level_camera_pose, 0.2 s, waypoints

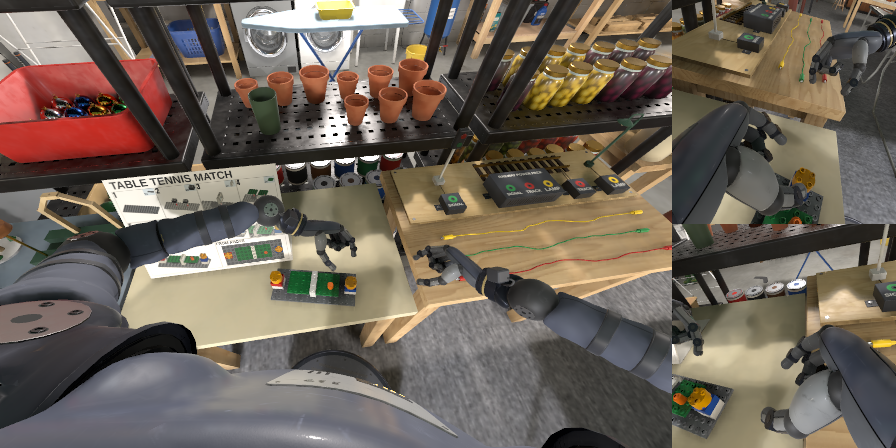R 210 562 249, -74 67 4, 6 0 100, 32, tips 16 14 124, 15 79 125, 7 44 74, -10 40 66, -21 39 60. L 18 568 278, 43 68 -60, -81 0 -58, 32, tips 15 -14 124, 15 -79 125, 6 -43 74, -10 -41 64, -22 -39 58. Camera 1455, 0 83 56, 100 0 0
R553641312426567504506500600032t500500500i500500500m500500500r500500500l500500500 L505642320543568440419500442032t500500500i500500500m500500500r500500500l500500500

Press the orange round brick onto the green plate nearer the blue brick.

R553641312427568503505501600032i500501500m500500499 L517640326553567448430501429031m499499499r500501502l501500501
